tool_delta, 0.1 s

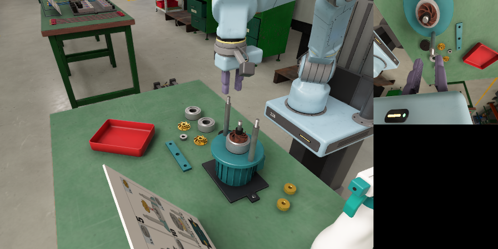R 92 283 542, 1 100 0, -90 1 -43, 25. Camera 1364, -1 58 81, 100 2 0

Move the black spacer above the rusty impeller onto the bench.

R537502512
